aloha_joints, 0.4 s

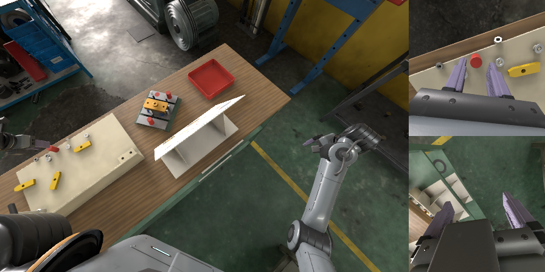R joints 25 12 -1 87 28 -115 17, 542 -360 126, 0 0 -100, -74 -67 0, 94. L joints 87 113 -118 73 -49 11 -94, 138 805 93, 18 11 -98, 52 -85 0, 39. Torso joints 569. Base. Camera 212 20 776, 34 13 -93, 37 -93 0
[1.512, 1.970, -2.054, 1.279, -0.847, 0.187, -1.638, 0.41, 0.430, 0.214, -0.011, 1.525, 0.492, -2.006, 0.301, 1.00, 0.569, 0.000, 0.000, 0.000]

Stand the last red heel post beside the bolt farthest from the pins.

[1.534, 1.952, -2.128, 1.263, -0.784, 0.198, -1.621, 0.41, 0.431, 0.214, -0.011, 1.524, 0.492, -2.006, 0.301, 1.00, 0.569, 0.000, 0.000, 0.000]
